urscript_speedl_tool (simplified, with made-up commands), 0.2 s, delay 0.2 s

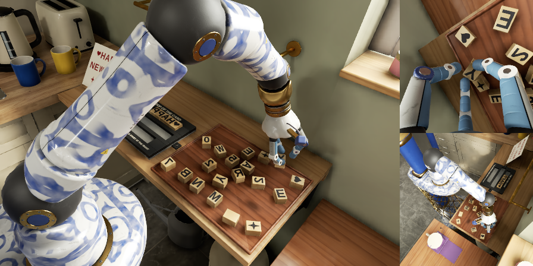R 255 531 540, 33 94 -6, -92 33 21, 26, tips 0 -18 145, 20 9 146, -21 9 146. Base. Camera 605, 3 65 76, 100 -4 0

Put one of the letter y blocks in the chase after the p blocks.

speedl(in_tool([-0.069, 0.178, -0.091, -0.01, 0.10, 0.23]), a=5)
rq_move(235)
set_thumb([0.000, 0.000, 0.000])
set_index([0.000, 0.000, 0.000])
set_middle([0.000, 0.000, 0.000])
set_base([0.000, 0.000, 0.00])
